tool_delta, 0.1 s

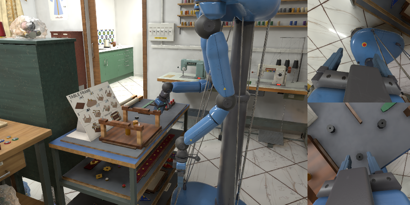R 29 578 1582, -28 90 34, 78 0 63, 50. L 151 814 1131, 0 100 0, 15 0 99, 94. Base. Camera 1436, 0 30 95, 100 0 0

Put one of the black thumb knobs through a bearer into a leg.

R498500504 B500500500
